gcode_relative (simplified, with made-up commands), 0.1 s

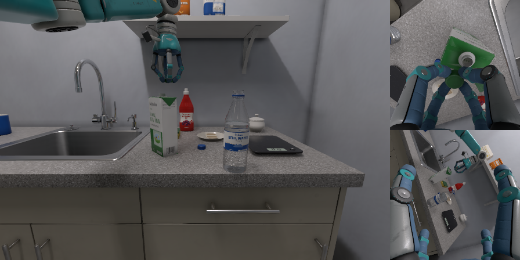R 332 -70 321, 15 99 -7, 96 -13 26, 126, tips 0 -73 123, 72 0 123, 0 72 123, -72 0 123. L 494 537 248, 0 0 -100, -87 49 0, 20, tips 0 16 122, 16 0 122, 0 -18 122, -17 0 121. Camera 143 66 210, 69 69 -22, 71 -71 0

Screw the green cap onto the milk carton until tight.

T2 G91 G1 X-3.2 Y6.0 Z-0.6 A-0.1 B0.0 C1.1 S5.2
